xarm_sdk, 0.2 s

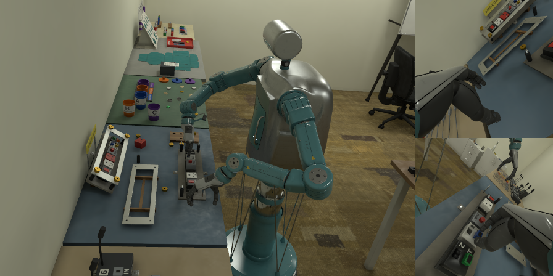R 420 -82 67, 1 1 -100, 3 100 1, 8, tips 16 31 124, 15 65 126, 6 45 63. L 381 359 122, 0 0 -100, -100 1 0, 73, tips 15 -3 124, 21 -91 126, 4 -91 125. Base. Camera 528 1459 1023, -11 -87 -49, -99 7 9
right.set_servo_cartesian([420.3, -81.9, 66.7, 179.5, 0.3, 178.0])
right.set_gripper_position(73)
right.move_thumb(15.7, 31.4, 124.2)
right.move_index(15.4, 64.6, 125.6)
right.move_middle(6.3, 44.7, 62.9)
left.set_servo_cartesian([381.3, 358.7, 122.0, -180.0, -0.1, -90.6])
left.set_gripper_position(645)
left.move_thumb(15.4, -2.8, 124.1)
left.move_index(21.1, -90.5, 125.7)
left.move_middle(4.2, -90.7, 125.3)
base.move(0.0, 0.0, 0.0)

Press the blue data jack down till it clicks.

right.set_servo_cartesian([420.3, -81.9, 82.7, 179.5, 0.3, 178.1])
right.set_gripper_position(94)
right.move_thumb(15.2, 29.1, 124.2)
right.move_index(15.4, 64.8, 125.6)
right.move_middle(6.3, 44.7, 66.9)
left.set_servo_cartesian([381.2, 358.7, 122.0, -180.0, -0.1, -90.6])
left.move_thumb(15.5, -2.5, 124.1)
left.move_index(21.1, -90.7, 125.7)
left.move_middle(4.2, -90.3, 125.3)
base.move(0.2, -0.2, 0.0)
